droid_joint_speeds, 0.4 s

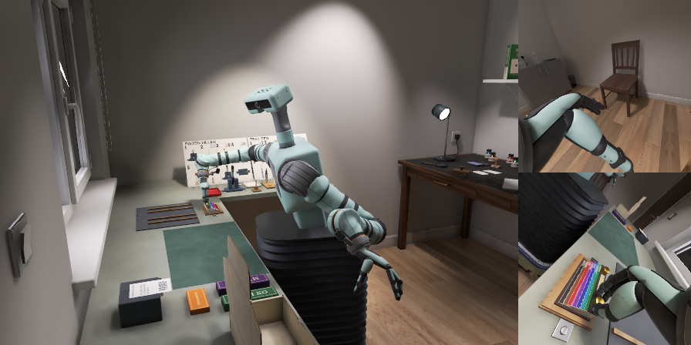R joints 21 82 -14 86 148 -97 -59, 424 -443 44, -1 -1 -100, 4 100 -1, 10, tips 12 28 104, 20 49 105, 5 51 105. L joints -40 7 77 138 55 -118 147, -48 627 117, 23 52 -82, 91 -42 -2, 81, tips 13 10 103, 18 -89 104, 3 -90 105. Torso joints 169. Base. Camera 316 1463 649, -9 -97 -24, -100 9 -2

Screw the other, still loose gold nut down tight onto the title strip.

[-1.27, 0.48, 0.66, 0.73, -0.88, 2.09, 1.16, 1.00, 0.000, 0.000, 0.000, -0.001, -0.002, 0.000, 0.000, 0.000, 0.000, 0.00, 0.00, 0.00, 0.01, 0.00, -0.01, 0.01, 0.00, 0.000, 0.000, 0.000, 0.000, 0.000, 0.000, 0.000, 0.000, 0.000, 0.000, 0.000, 0.000, 0.000]
